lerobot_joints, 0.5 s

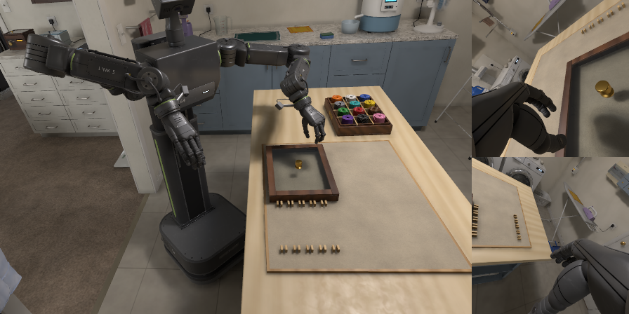R joints -23 128 29 118 90 -50 55, 503 -265 270, 0 0 -100, 100 0 0, 81, tips 13 -10 103, 18 89 104, 3 90 105, -11 90 102, -24 88 86. L joints 75 58 -81 117 44 -70 58, 541 211 116, 9 8 -99, -99 10 -8, 35, tips 12 -16 104, 20 -63 105, 5 -63 105, -9 -34 55, -18 -33 50. Torso joints 732. Base. Camera 1092 -576 723, -64 50 -59, 65 76 -7
{"right_j1.pos": -23.0, "right_j2.pos": 127.8, "right_j3.pos": 28.6, "right_j4.pos": 117.7, "right_j5.pos": 90.4, "right_j6.pos": -49.7, "right_j7.pos": 55.4, "right_grip.pos": 100, "right_thumb_x.pos": 12.6, "right_thumb_y.pos": -10.4, "right_thumb_z.pos": 103.3, "right_index_x.pos": 17.7, "right_index_y.pos": 89.0, "right_index_z.pos": 104.3, "right_middle_x.pos": 3.3, "right_middle_y.pos": 89.6, "right_middle_z.pos": 105.3, "right_ring_x.pos": -10.5, "right_ring_y.pos": 89.9, "right_ring_z.pos": 102.2, "right_little_x.pos": -23.7, "right_little_y.pos": 87.8, "right_little_z.pos": 85.8, "left_j1.pos": 74.8, "left_j2.pos": 57.6, "left_j3.pos": -81.0, "left_j4.pos": 116.9, "left_j5.pos": 43.7, "left_j6.pos": -69.9, "left_j7.pos": 58.1, "left_grip.pos": 44, "left_thumb_x.pos": 12.5, "left_thumb_y.pos": -15.6, "left_thumb_z.pos": 104.4, "left_index_x.pos": 19.7, "left_index_y.pos": -63.4, "left_index_z.pos": 105.3, "left_middle_x.pos": 5.0, "left_middle_y.pos": -63.2, "left_middle_z.pos": 105.2, "left_ring_x.pos": -8.5, "left_ring_y.pos": -34.3, "left_ring_z.pos": 55.3, "left_little_x.pos": -18.3, "left_little_y.pos": -32.7, "left_little_z.pos": 49.9, "t1.pos": 732.1, "forward.pos": 0.0, "left.pos": 0.0, "turn_left.pos": 0.0}

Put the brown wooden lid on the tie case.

{"right_j1.pos": -23.0, "right_j2.pos": 127.8, "right_j3.pos": 28.6, "right_j4.pos": 117.8, "right_j5.pos": 90.4, "right_j6.pos": -49.7, "right_j7.pos": 55.5, "right_grip.pos": 100, "right_thumb_x.pos": 12.5, "right_thumb_y.pos": -10.3, "right_thumb_z.pos": 103.3, "right_index_x.pos": 17.8, "right_index_y.pos": 89.0, "right_index_z.pos": 104.3, "right_middle_x.pos": 3.3, "right_middle_y.pos": 89.6, "right_middle_z.pos": 105.3, "right_ring_x.pos": -10.6, "right_ring_y.pos": 89.9, "right_ring_z.pos": 102.2, "right_little_x.pos": -23.7, "right_little_y.pos": 87.8, "right_little_z.pos": 85.8, "left_j1.pos": 74.6, "left_j2.pos": 42.4, "left_j3.pos": -84.1, "left_j4.pos": 111.0, "left_j5.pos": 38.2, "left_j6.pos": -71.9, "left_j7.pos": 60.4, "left_grip.pos": 39, "left_thumb_x.pos": 12.6, "left_thumb_y.pos": -16.4, "left_thumb_z.pos": 104.4, "left_index_x.pos": 19.7, "left_index_y.pos": -61.0, "left_index_z.pos": 105.3, "left_middle_x.pos": 5.0, "left_middle_y.pos": -61.3, "left_middle_z.pos": 105.2, "left_ring_x.pos": -8.5, "left_ring_y.pos": -33.3, "left_ring_z.pos": 55.4, "left_little_x.pos": -18.1, "left_little_y.pos": -32.9, "left_little_z.pos": 50.1, "t1.pos": 732.2, "forward.pos": 0.2, "left.pos": -0.1, "turn_left.pos": 0.0}
